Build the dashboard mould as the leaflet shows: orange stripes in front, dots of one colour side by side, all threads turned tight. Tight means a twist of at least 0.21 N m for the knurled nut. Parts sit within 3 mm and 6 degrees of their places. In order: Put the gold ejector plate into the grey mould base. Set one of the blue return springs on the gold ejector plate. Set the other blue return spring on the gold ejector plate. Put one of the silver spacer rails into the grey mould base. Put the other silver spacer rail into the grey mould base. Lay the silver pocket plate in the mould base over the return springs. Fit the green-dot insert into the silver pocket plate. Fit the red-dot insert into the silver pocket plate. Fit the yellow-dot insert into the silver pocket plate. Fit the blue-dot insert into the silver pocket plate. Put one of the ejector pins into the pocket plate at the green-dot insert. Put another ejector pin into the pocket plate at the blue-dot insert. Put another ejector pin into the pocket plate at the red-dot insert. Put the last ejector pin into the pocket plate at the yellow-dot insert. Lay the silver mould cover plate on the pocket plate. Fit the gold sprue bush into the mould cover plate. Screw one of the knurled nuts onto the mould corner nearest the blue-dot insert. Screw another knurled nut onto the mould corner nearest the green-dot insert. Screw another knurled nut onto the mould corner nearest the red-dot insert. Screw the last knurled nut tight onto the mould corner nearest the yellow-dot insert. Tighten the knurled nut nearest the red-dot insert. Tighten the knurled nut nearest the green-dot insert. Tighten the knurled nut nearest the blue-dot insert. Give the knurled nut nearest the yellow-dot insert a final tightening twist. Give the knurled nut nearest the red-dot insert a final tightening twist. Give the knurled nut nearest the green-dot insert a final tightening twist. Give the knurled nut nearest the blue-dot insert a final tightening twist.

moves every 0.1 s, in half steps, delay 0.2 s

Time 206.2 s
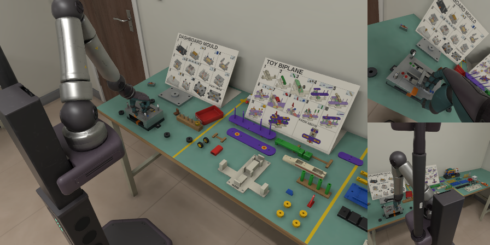C539 R432711541493600494570509570032t515523624i523570626m506570625r490541566l479540559e399574502

R494524491i500498499m500499500
R496532492
R494536491m500499500
R493534490
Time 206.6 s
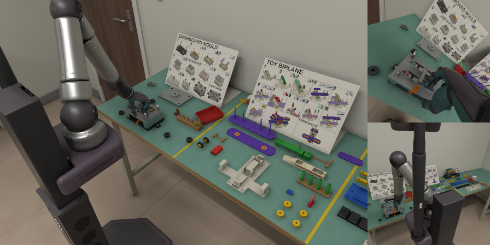C539 R431711540493600494570509570032t515523624i524570625m506570625r490540566l479539559e398573501

Rm501502501
Ri500502502m501503502
Ri500503502
Ri500503503m501504503
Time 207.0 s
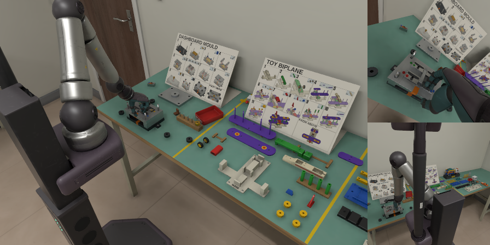C539 R432712541495600496571506570029t515523624i524568624m506567624r490540566l479539559e400574503

Ri500504503m501505503
R492520487
R492500487i500505503m501506503
R496490492i500505502m501506503
R503492500
R510498507m500502500
